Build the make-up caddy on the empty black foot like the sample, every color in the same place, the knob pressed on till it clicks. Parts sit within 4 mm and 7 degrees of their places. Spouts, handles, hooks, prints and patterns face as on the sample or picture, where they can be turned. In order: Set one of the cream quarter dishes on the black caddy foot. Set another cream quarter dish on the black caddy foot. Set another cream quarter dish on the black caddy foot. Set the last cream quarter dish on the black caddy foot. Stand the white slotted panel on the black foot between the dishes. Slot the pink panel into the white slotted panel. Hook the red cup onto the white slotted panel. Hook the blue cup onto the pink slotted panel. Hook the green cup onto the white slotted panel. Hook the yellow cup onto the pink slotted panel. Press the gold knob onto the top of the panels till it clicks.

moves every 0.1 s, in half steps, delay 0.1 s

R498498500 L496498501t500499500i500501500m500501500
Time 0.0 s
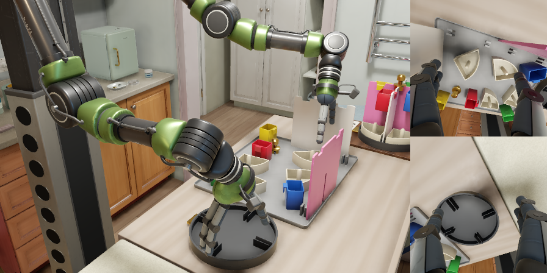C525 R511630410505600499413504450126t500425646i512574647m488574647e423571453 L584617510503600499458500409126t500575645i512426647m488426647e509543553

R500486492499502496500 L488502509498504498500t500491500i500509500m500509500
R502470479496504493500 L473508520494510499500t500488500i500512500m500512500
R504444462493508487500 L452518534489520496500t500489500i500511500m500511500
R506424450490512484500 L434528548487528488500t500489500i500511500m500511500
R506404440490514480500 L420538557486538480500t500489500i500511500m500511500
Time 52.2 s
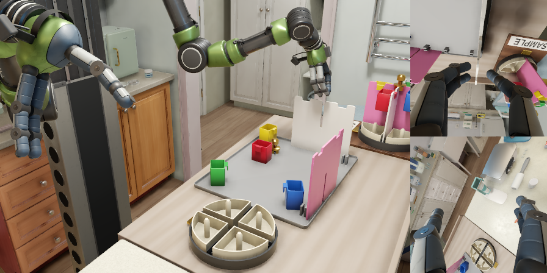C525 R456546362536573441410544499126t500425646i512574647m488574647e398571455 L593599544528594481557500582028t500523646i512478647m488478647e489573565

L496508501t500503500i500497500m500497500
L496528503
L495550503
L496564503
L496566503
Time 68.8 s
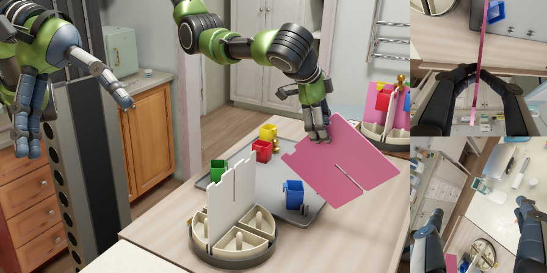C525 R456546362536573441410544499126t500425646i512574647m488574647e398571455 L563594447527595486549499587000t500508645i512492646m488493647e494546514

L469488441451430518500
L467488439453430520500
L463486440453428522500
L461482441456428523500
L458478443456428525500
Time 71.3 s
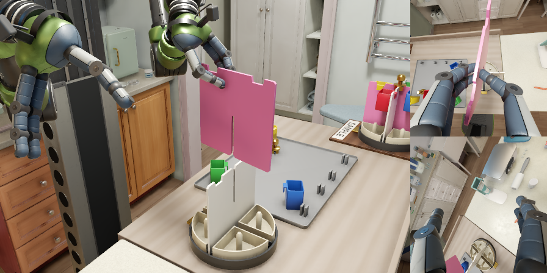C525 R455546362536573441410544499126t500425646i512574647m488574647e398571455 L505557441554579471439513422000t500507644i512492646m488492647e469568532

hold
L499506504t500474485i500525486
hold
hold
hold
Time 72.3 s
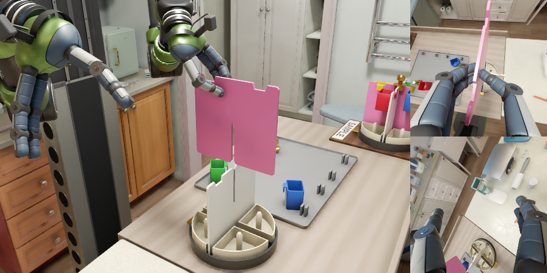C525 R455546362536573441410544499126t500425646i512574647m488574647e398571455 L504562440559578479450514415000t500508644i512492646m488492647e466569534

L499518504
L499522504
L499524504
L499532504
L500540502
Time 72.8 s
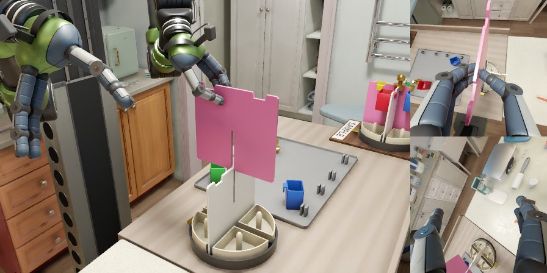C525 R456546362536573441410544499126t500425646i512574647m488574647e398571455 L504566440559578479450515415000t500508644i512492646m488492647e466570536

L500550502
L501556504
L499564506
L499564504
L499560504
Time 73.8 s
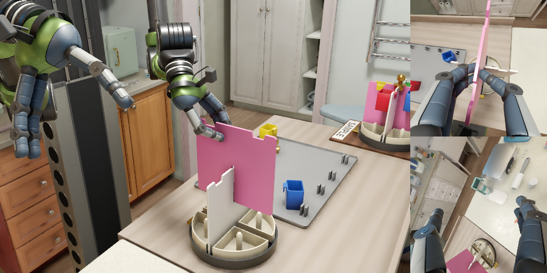C525 R455546362536573441410544499126t500425646i512574647m488574647e398571455 L504588440559578479450515415000t500508644i512492646m488492647e464574545

L499538504
L499546504
L501552504
L500556502
L501554504
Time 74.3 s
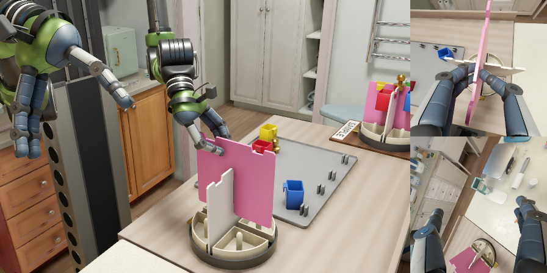C525 R455546362536573441410544499126t500425646i512574647m488574647e398571455 L504597440559578480450515415000t500508644i512492646m488492647e463575548

L499550504
L499544504
L499536504
L498528502
L498524502
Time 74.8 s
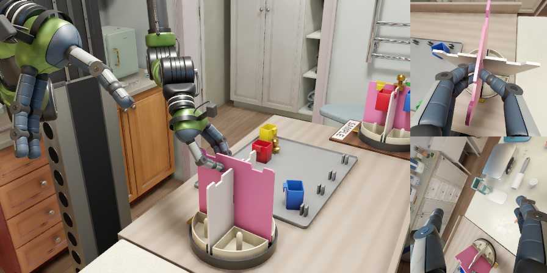C525 R455546362536573441410544499126t500425646i512574647m488574647e398571455 L504607440559578479450515415000t500508644i512492646m488492647e463575550

L498522502i500526484m500527484
L500518502
L501514504
L501510504
hold
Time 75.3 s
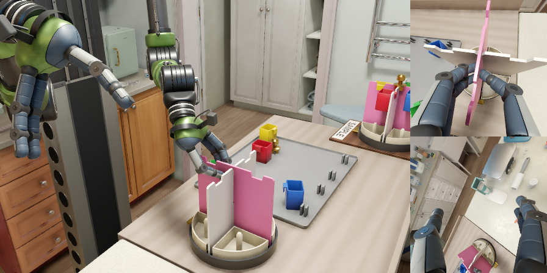C525 R455546362536573441410544499126t500425646i512574647m488574647e398571455 L504611440559578479450515415000t500508645i512492646m488493647e462575551

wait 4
Lt500487494i500514493m500514493
Lt500501500i500501500m500501500
Lt500501500i500499500m500499500
Lt500502500i500497500m500497500
Lt500503499i500496499m500496499
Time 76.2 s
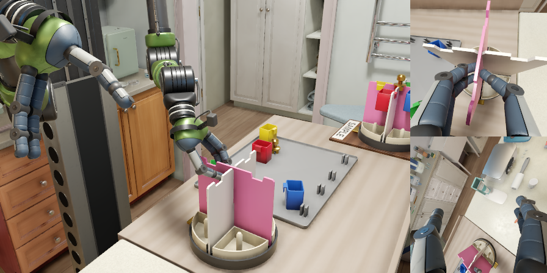C525 R455546362536573441410544499126t500425646i512574647m488574647e398571455 L504612440559578479450515415002t500510645i512490647m488491647e462575551

Lt500508500i500492499m500491499
Lt500517501i500486500m500485500
Lt500513501m500487500
hold
Lm500497500
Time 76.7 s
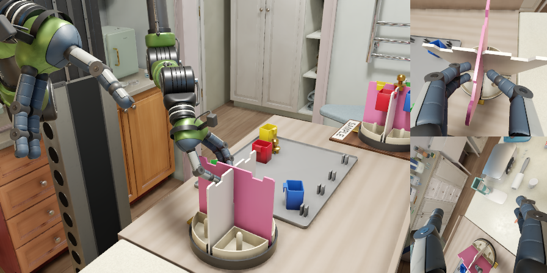C525 R455546362536573441410544499126t500425646i512574647m488574647e398571455 L504612440559578479450515415031t500525646i512477647m488477647e462575551

hold
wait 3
L498478502t500508500i500492500m500492500
L499456504500500502500t500517500i500484500m500484500
L502434512498502511500
L512424526497504523500
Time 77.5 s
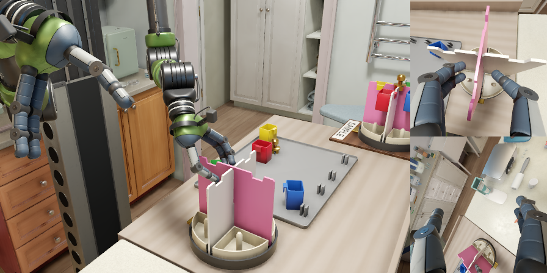C525 R455546362536573441410544499126t500425646i512574647m488574647e398571455 L504609440559578479450515415046t500532646i512469647m488469647e462575551

L523426552494506542500
L537434578493510555500m500498500
L548454604493510555500i500499500
L556474621496510548500
L557498629499508533500
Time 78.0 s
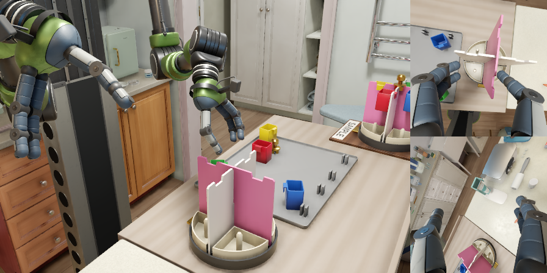C525 R456546362536573441410544499126t500425646i512574647m488574647e398571455 L510596452532591474444496417066t500542645i512459647m488459647e466576554

L556516631500506520500
L553532630
L551542628
L551548626502500500500
L549550627502500498500
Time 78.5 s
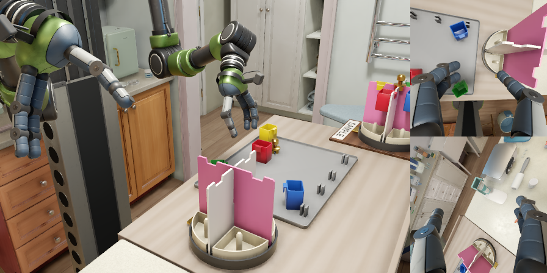C525 R455546362536573441410544499126t500425646i512574647m488574647e398571455 L521601478520594472442488419066t500542645i512459647m488459647e465578567

L549552627
L546554625
L546556623500500502500
L546560623501500504500
L544562622501502506500
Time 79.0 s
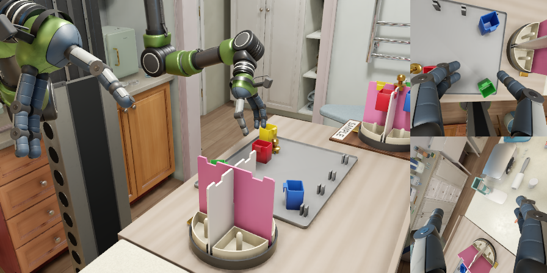C525 R456546362536573441410544499126t500425646i512574647m488574647e398571455 L530611503520594472442488420066t500542645i512459647m488459647e457579575

L543564620502502508500
L540564616504502507500
L539562608504500507500
L533556591504500507500
L525544572
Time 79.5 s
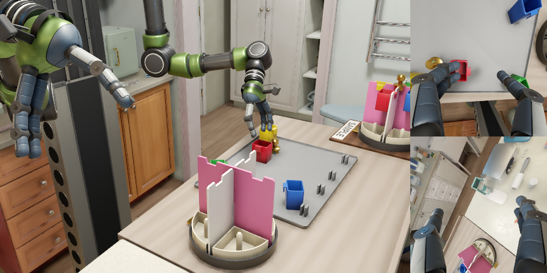C525 R456546362536573441410544499126t500425646i512574647m488574647e398571455 L539624525515595472442486420066t500542645i512459647m488459647e457579575

L514528546
L505514525502500502500
hold
hold
hold
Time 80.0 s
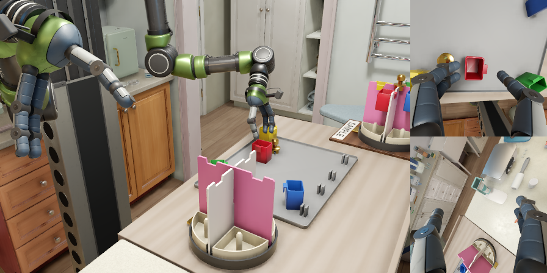C525 R456546362536573441410544499126t500425646i512574647m488574647e398571455 L541629533513596473442486420066t500542645i512459647m488459647e459579575

L500516500
L500532500
L498550500
L498556500
L498554502
L498544502
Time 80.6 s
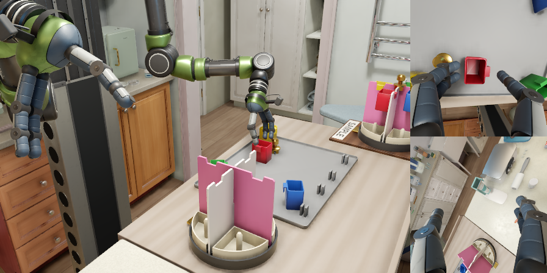C525 R456546362536573441410544499126t500425646i512574647m488574647e398571455 L541636533513596474442486420066t500542645i512459647m488459647e459579575

L498528502
L498514502
hold
hold
hold
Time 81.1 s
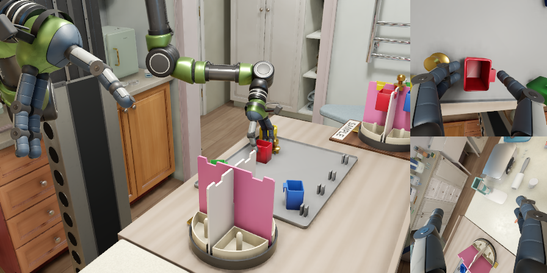C525 R456546362536573441410544499126t500425646i512574647m488574647e398571455 L541642533513596474442486420066t500542645i512459647m488459647e460579575

Lt500496500i500504500m500504500
Lt500495500i500505500m500505500
Lt500495500i500505500
Lt500495500i500505500m500505500
Lt500495500i500505500m500505500
Lt500495500i500505500m500505500
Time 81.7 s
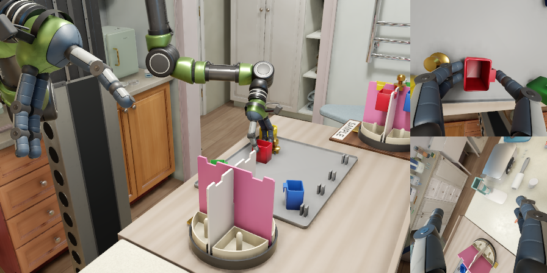C525 R456546362536573441410544499126t500425646i512574647m488574647e398571455 L541642533513596474442486420055t500537646i512465647m488465647e460579575

Lt500495500i500505500m500505500
Lt500497499i500502499m500502499
Lt500492498i500506498m500506498
Lt500486497i500510498m500511498
L498496502t500484497i500512498m500513498
L498478502t500485497i500513498
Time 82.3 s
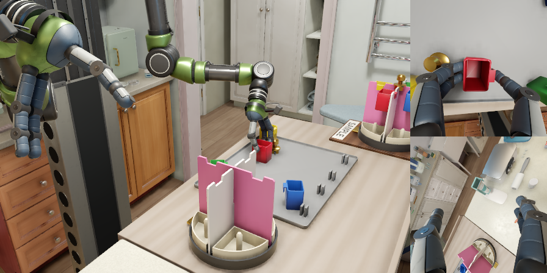C525 R456546362536573441410544499126t500425646i512574647m488574647e398571455 L541642533513596474442486420049t500533645i512467646m488467646e460579575

L498458500500502500500
L500452500502514491500m500513497
L497456496507530482500
L496468493510548471500
L493478485513562465500
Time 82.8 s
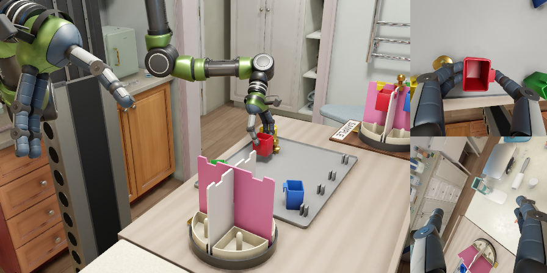C525 R456546362536573441410544499126t500425646i512574647m488574647e398571455 L541635533516595474434491425048t500533645i512468647m488467647e459579575

L490484480515570462500
L488488472515574462500
L485488468515574462500
L484490462515574462500
L481488459517574464500
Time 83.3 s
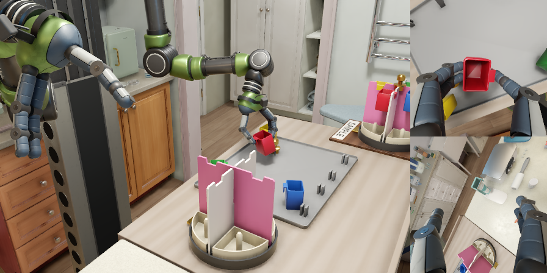C525 R456546362536573441410544499126t500425646i512574647m488574647e398571455 L540632527528592473408518465048t500533645i512468647m488467647e458579575

L482488455517574464500
L480484453517576464500
L479484449517576464500
L477480448517576466500
L477478446519574465500
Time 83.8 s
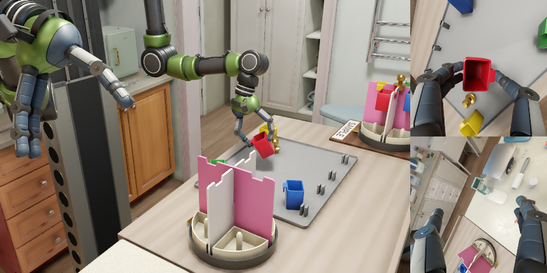C525 R456546362536573441410544499126t500425646i512574647m488574647e398571455 L537629518535588467411543518048t500533645i512468647m488467647e457579575

L474472442519574465500
L473468440521574463500
L473464438521574463500
L471460437521574465500
L470456435523574465500
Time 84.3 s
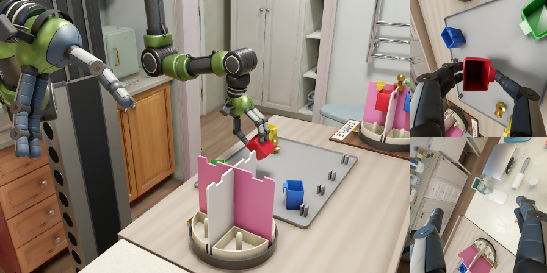C525 R456546362536573441410544499126t500425646i512574647m488574647e398571455 L532623505538584460445555563048t500533645i512468647m488467647e458579575

L468452433523574465500
L467446431526574466500
L465442428526572466500
L464434426528572466500
L462430424528572468500
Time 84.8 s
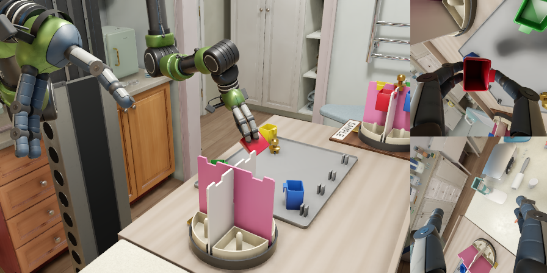C525 R456546362536573441410544499126t500425646i512574647m488574647e398571455 L525613491536582456498548588048t500533645i512468647m488467647e460579572

L461422420530572469500
L458420417533572471500
L457414413533574471500
L455410411535574472500
L454404407538572476500
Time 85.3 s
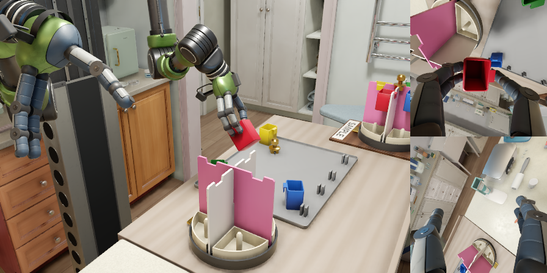C525 R456546362536573441410544499126t500425646i512574647m488574647e398571455 L518598474531585457550524583048t500533645i512468647m488467647e463578561

L453402403540570477500
L453402401543570481500
L451408400545570482500
L451416400548568486500
L453428400551568489500
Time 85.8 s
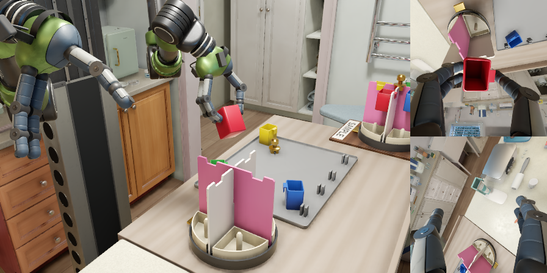C525 R455546362536573441410544499126t500425646i512574647m488574647e398571455 L508579454525592469586493551048t500533645i512468647m488467647e465571539

L456448405553566491500
L459472410554566493500
L465502419552566493500
L469532431550568496500
L477562446546570497500
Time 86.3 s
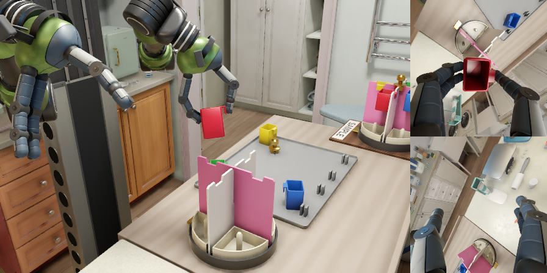C525 R455546362536573441410544499126t500425646i512574647m488574647e398571455 L500573435522597495598478502048t500533645i512468647m488467647e463559518

L481588459543572499500
L486604472537570501500
L490608484529564502500
L494600493521550504500
L498584498513536503500
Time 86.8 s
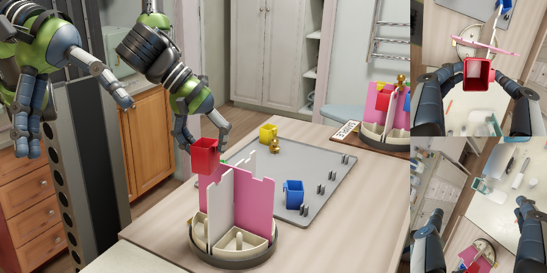C525 R455546362536573441410544499126t500425646i512574647m488574647e398571455 L497591428524596512586484452048t500533645i512468647m488467647e462556514

L498554502507522503500
L499528504
hold
hold
hold
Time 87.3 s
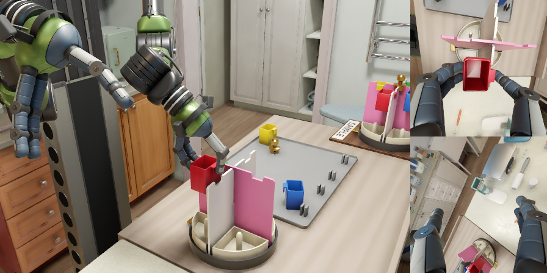C525 R455546362536573441410544499126t500425646i512574647m488574647e398571455 L496600427525596513579488441048t500533645i512468647m488467647e462558517

hold
L504498499500500502500
L509500496503502505500
L511502494506502507500
L511506494506502509500
L507510496
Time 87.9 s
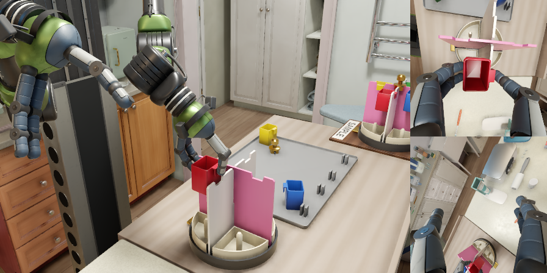C525 R455546362536573441410544499126t500425646i512574647m488574647e398571455 L497600427523596514579490440048t500533645i512468647m488467647e463557516

L504514499503500505500
L502516502
L500518502
L501520504500500498500
L501522504
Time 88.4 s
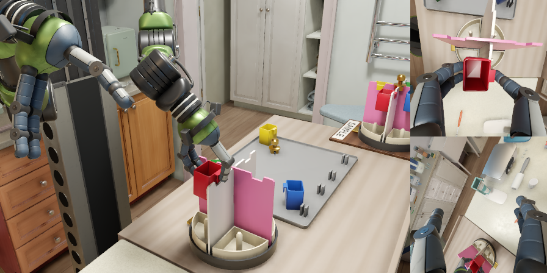C525 R455546362536573441410544499126t500425646i512574647m488574647e398571455 L498603426519597516579494440048t500533645i512468647m488467647e464555514

L499524504497500496500
L499522504495500495500
L499518504
L499514504497500495500
L499508504497500496500
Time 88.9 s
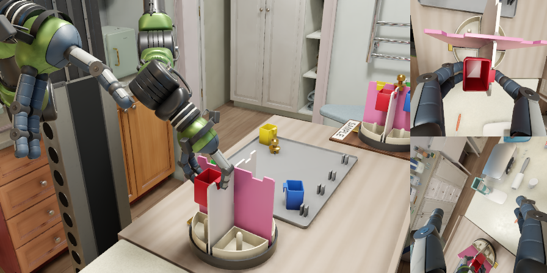C525 R455546362536573441410544499126t500425646i512574647m488574647e398571455 L498608426522596515579491440048t500533645i512468647m488467647e463557515

L499504504
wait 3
Lt500493499i500507499m500507499
Lt500499500i500501500m500501500
Lt500501500i500498500m500498500
Lt500502500i500497500m500497500
Lt500503500i500496500m500496500
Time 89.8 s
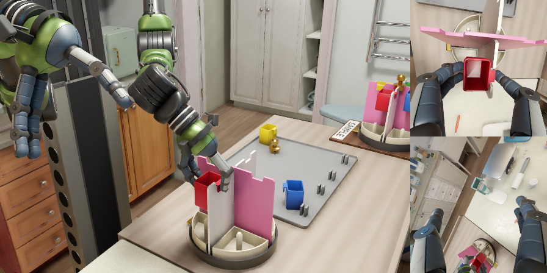C525 R455546362536573441410544499126t500425646i512574647m488574647e398571455 L498609426523596514579490440051t500534645i512466647m488466647e463557515

Lt500508500i500493500m500493500
Lm500494500
Lt500505500m500496500
hold
hold
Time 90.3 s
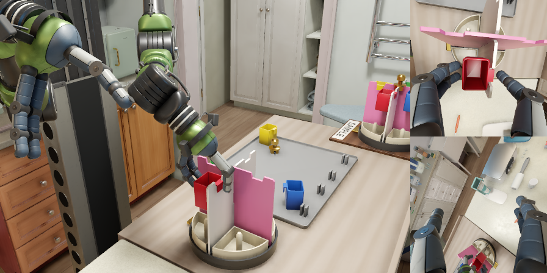C525 R455546362536573441410544499126t500425646i512574647m488574647e398571455 L498609426523596514579490440066t500542645i512459647m488459647e463557515

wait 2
L501480504
L501460506
L510438520506500499500
L525428540510500498500
L544432566514498497500
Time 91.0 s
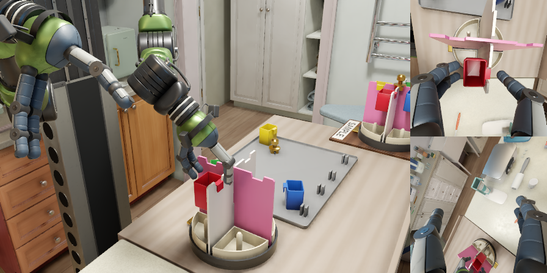C525 R455546362536573441410544499126t500425646i512574647m488574647e398571455 L499603427523596515579490440066t500542645i512459647m488459647e463557516

L563442587514496499500
L576462599512494500500
L585478603510492498500
L589500602505488495500
L590518600503482493500
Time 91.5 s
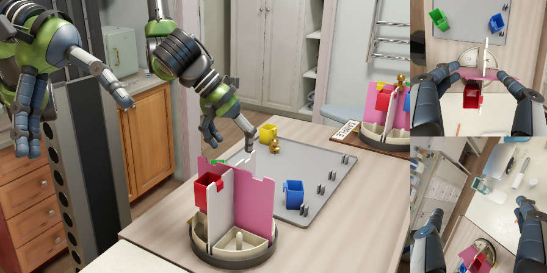C525 R456546362536573441410544499126t500425646i512574647m488574647e398571455 L512594444524594523581494442066t500542645i512459647m488459647e467562523

L590540592499476494500
L591556583495472495500
L593570573489468496500
L591580565484464499500
L593588556477460509500
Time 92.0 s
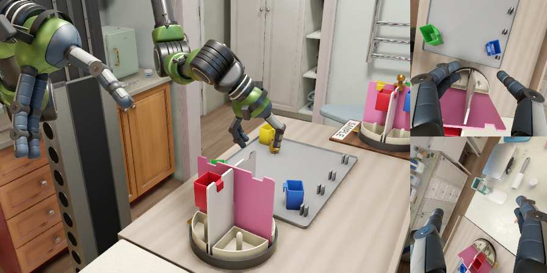C525 R455546362536573441410544499126t500425646i512574647m488574647e398571455 L531604461522594524590490457066t500542645i512459647m488459647e472568534

L592592548471460516500
L592590538466464523500
L586584529464470524500
L571570518470478521500
L556556513475484515500
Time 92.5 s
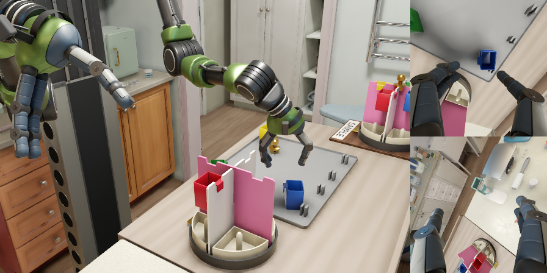C525 R456546362536573441410544499126t500425646i512574647m488574647e398571455 L549622468505599509598496482066t500542645i512459647m488459647e480569539

L534534507
hold
L505504503
hold
hold
L500516502
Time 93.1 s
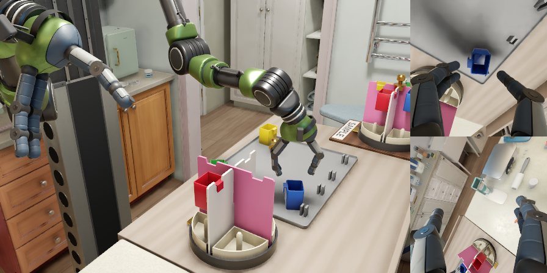C525 R455546362536573441410544499126t500425646i512574647m488574647e398571455 L554628469500600500599500488066t500542645i512459647m488459647e484568540

L500534500
L500550500498502500500
L498556500
L498552502
L499544504
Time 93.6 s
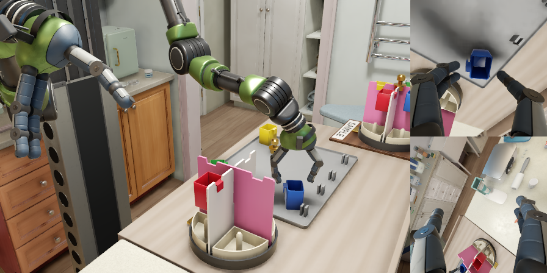C525 R456546362536573441410544499126t500425646i512574647m488574647e398571455 L554634469500600500599500487066t500542645i512459647m488459647e485567539

L499528504
hold
hold
hold
hold
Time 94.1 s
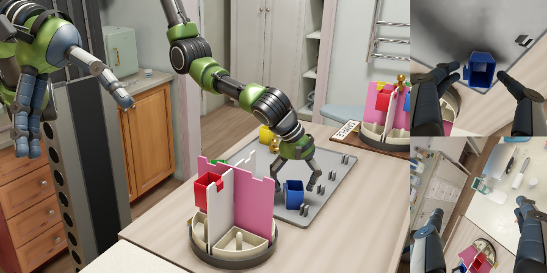C525 R456546362536573441410544499126t500425646i512574647m488574647e398571455 L554640469500600499599500487066t500542645i512459647m488459647e485567539

Lt500495500i500505500m500505500
hold
Lt500495500i500505500m500505500
Lt500495500i500505500m500505500
Lt500495500i500505500m500505500
Lt500495500i500505500m500505500
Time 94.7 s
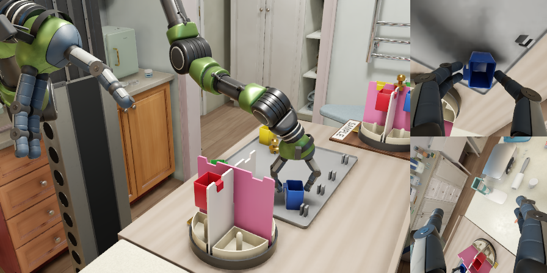C525 R456546362536573441410544499126t500425646i512574647m488574647e398571455 L554640469500600499599500487054t500536645i512465647m488465647e485567539

Lt500495500i500505500m500505500
Lt500498500i500502500m500502500
Lt500492499i500506499m500506499
Lt500486497i500510498m500510498
L500488502t500484496i500512497m500512497
L500466502t500484496i500514497m500514497
L500446500498490500500
L500432500492476502500
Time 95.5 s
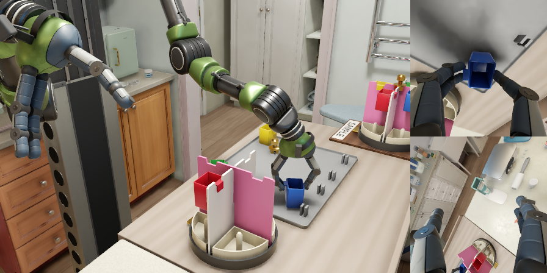C525 R456546362536573441410544499126t500425646i512574647m488574647e398571455 L554639469500600499599500487047t500532645i512467647m488467647e485567539

L503428493487458505500
L505428485483444508500
L507430474481434508500
L505434464480430510500
L503436454480430510500
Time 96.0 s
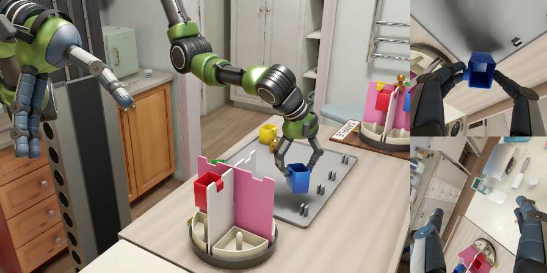C525 R455546362536573441410544499126t500425646i512574647m488574647e398571455 L555624465498599489598504520047t500532645i512468647m488468647e486566538

L502438449482430510500
L499440445484428510500
L496444444484428510500
L492446440486428509500
L489448439486428509500
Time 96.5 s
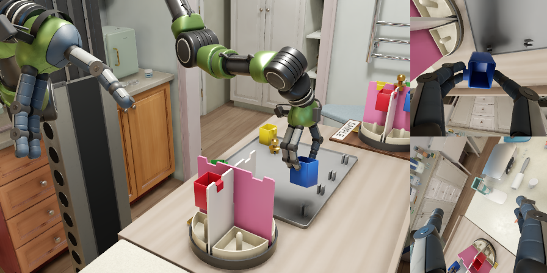C525 R456546362536573441410544499126t500425646i512574647m488574647e398571455 L555614455500597477580514559047t500532645i512468647m488468647e491559529

L487448439486428511500
L485450440486428511500
L484452440486428513500
L480454441486428513500
L478454443486428513500
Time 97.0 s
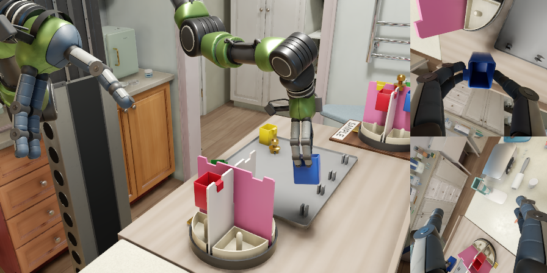C525 R455546362536573441410544499126t500425646i512574647m488574647e398571455 L553603441507595468536527589047t500532645i512468647m488468647e495549517

L477456446486428513500
L475458448487428515500
L473460450485428517500
L472460453485428517500
L470462455485430517500
